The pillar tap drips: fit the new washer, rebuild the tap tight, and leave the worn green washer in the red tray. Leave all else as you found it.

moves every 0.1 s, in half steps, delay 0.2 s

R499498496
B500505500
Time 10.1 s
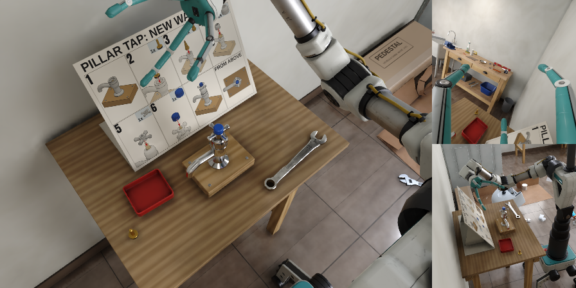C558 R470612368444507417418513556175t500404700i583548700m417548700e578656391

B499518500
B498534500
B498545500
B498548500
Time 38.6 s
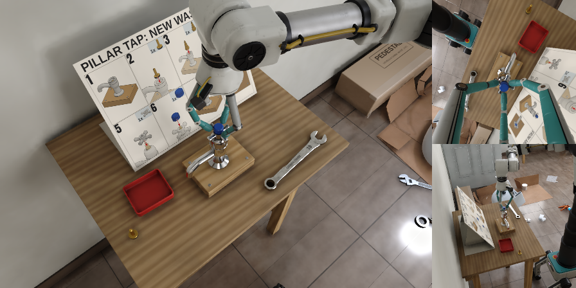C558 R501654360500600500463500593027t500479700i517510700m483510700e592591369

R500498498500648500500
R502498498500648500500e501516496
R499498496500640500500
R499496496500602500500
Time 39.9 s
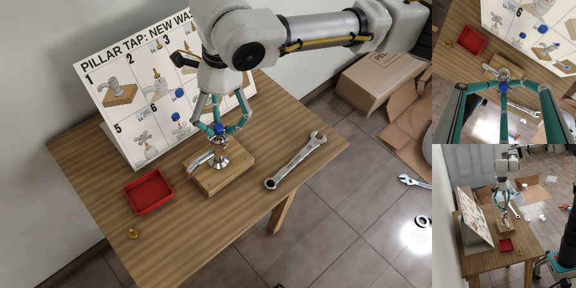C558 R501654360500600500577501563024t500481700i516509700m484509700e591596368

R500496498502438500500t500503499i498499499m503499499
R499498496502402500500t500507498i493496497m508496497
R499498496502374500500t500512496i489493495m513494494e503480506
R499498496500362500500t500513496i487491495m515492494
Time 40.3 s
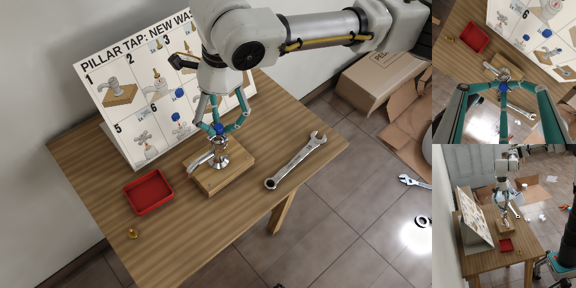C558 R501654360500600500563500578019t500483700i513508700m486507700e591595368

R502496498500358500500t500512496
R502496498500356500500i487491494
R502496498500354500500
R500496498500354500500e503478506
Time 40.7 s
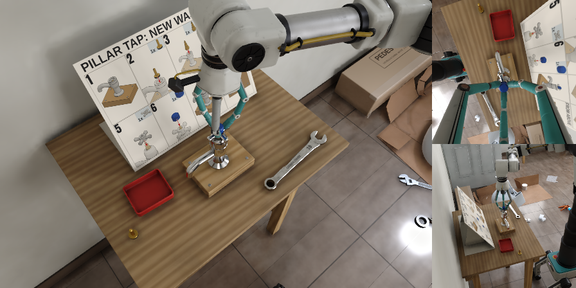C558 R501654360500600500493500600016t500485699i512507699m488507699e592592369

R500496498500354500500
R500496498500356500500
R502496498500356500500
R502496498500354500500
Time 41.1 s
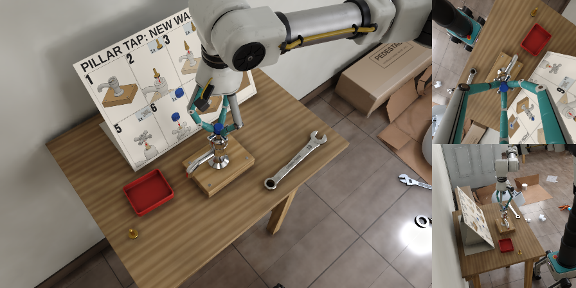C558 R501654360500600500424500565016t500485699i513508699m488507699e592589369

R502496498502354500500e503482504
R502496498502354500500
R502496498502354500500
R502496498500356500500
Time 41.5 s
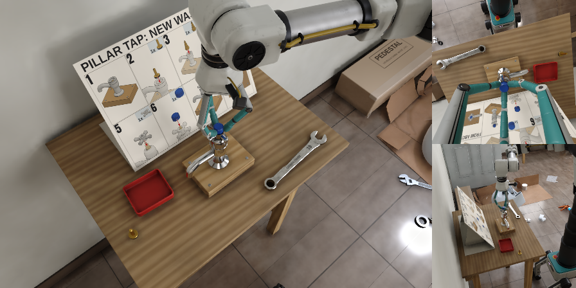C558 R501654360500600500400500491016t500486699i513508699m488508699e592587370

R502496498500356500500
R502496498500356500500t500510497i486489494e505482503
R502496498500354500500
R502494498502354500500
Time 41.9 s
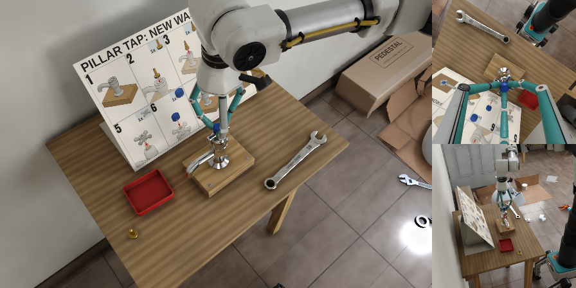C558 R501654360500600500437500423016t500486699i512509699m488508700e592585370

R502496498502354500500
R502496498502354500500
R500496498500354500500
R500496500500354500500e500484502
